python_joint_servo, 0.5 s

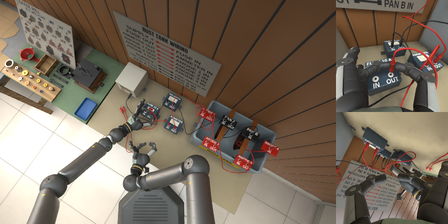R joints 66 6 -134 98 39 -105 -20, 515 -35 878, 85 -27 -45, 2 88 -48, 22, tips 0 -21 129, 23 103 129, 0 19 131, -23 103 129. L joints 44 20 -82 58 7 12 144, 692 -42 848, 61 -74 -28, -77 -63 1, 5, tips 0 14 128, 23 -78 145, 0 -9 132, -23 -78 145. Torso joints 822. Base. Camera 386 -149 1969, 27 1 -96, 0 -100 -1
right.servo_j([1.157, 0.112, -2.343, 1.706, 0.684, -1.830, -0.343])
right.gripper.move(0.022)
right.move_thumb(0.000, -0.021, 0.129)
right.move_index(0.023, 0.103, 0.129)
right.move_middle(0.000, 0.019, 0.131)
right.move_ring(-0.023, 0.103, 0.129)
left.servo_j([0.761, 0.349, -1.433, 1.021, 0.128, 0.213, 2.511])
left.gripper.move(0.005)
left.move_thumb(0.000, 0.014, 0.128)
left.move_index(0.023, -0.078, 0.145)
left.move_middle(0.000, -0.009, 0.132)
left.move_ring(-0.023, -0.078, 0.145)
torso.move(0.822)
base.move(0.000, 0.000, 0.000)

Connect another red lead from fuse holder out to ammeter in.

right.move_index(0.023, 0.103, 0.128)
right.move_ring(-0.023, 0.103, 0.128)
left.servo_j([0.756, 0.339, -1.431, 0.998, 0.131, 0.225, 2.508])
left.gripper.move(0.000)
left.move_thumb(0.000, 0.004, 0.122)
left.move_index(0.023, -0.077, 0.145)
left.move_middle(0.000, 0.007, 0.122)
